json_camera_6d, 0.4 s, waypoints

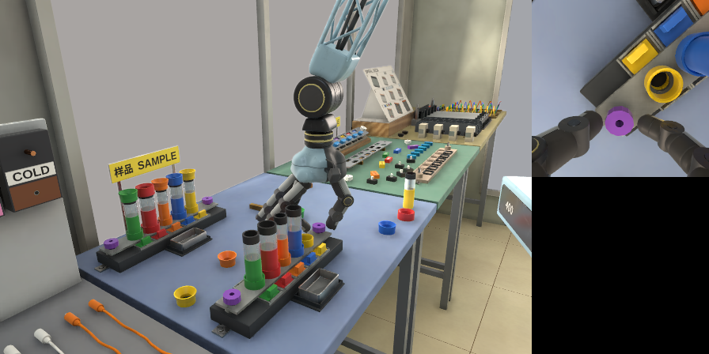R 117 100 841, 4 95 31, -99 8 -13, 35, tips 0 -30 176, 30 125 157, 0 28 178, -30 125 157. Base. Camera 426, -4 -95 -31
{"arm": {"position": [0.117, 0.100, 0.841], "rotation": [0.150, 0.304, -0.941, -0.988, 0.084, -0.131], "gripper": 0.035, "thumb": [0.000, -0.030, 0.176], "index": [0.030, 0.125, 0.157], "middle": [0.000, 0.028, 0.178], "ring": [-0.030, 0.125, 0.157]}, "base": [0.000, 0.000, 0.000]}

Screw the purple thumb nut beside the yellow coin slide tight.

{"arm": {"position": [0.119, 0.102, 0.841], "rotation": [0.118, 0.307, -0.944, -0.992, 0.074, -0.100], "gripper": 0.024, "thumb": [0.000, -0.022, 0.176], "index": [0.030, 0.125, 0.157], "middle": [0.000, 0.024, 0.178], "ring": [-0.030, 0.124, 0.157]}, "base": [0.000, 0.000, 0.000]}
